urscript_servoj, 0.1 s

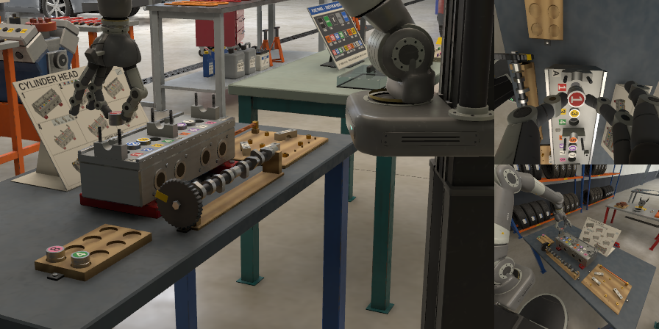R joints -7 34 -13 87 -11 68 -1, 678 -33 238, 5 -2 -100, 90 -43 5, 27, tips 0 -27 175, 30 94 176, 0 24 177, -30 94 176. Torso joints 806. Base. Camera 327 1646 614, 3 -96 -29, -100 -3 -1
servoj([-0.1188, 0.5871, -0.2313, 1.5145, -0.1933, 1.1788, -0.0175])
rq_move(210)
set_thumb([0.000, -0.027, 0.175])
set_index([0.030, 0.094, 0.176])
set_middle([0.000, 0.024, 0.177])
set_ring([-0.030, 0.094, 0.176])
set_torso([0.806])
set_base([0.000, 0.000, 0.0000])

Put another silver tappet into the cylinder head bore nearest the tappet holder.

servoj([-0.0892, 0.6302, -0.2241, 1.5535, -0.1531, 1.0817, -0.0173])
rq_move(234)
set_thumb([0.000, 0.008, 0.158])
set_middle([0.000, -0.028, 0.146])
set_base([0.000, 0.000, -0.0002])
